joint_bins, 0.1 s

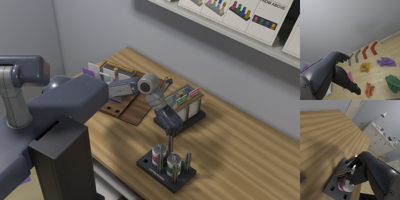R joints 68 60 72 105 -78 -79 23, -183 -508 159, 1 0 -100, -99 12 -1, 4, tips 15 31 124, 16 57 125, 7 45 63, -10 43 56, -22 42 51. L joints -58 79 38 77 -59 -98 0, 544 -43 338, 0 0 -100, -100 0 0, 96, tips 15 12 123, 21 -106 124, 4 -106 125, -13 -107 122, -28 -104 102. Torso joints 578. Base. Camera -668 465 1292, 39 -64 -66, -85 -53 1

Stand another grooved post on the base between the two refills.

132 128 129 127 128 128 130 0 128 128 128 128 128 128 128 128 128 128 128 128 128 128 128 128 128 128 128 128 128 128 255 128 128 128 128 128 128 128 128 128 128 128 128 128 128 128 128 128 128 128
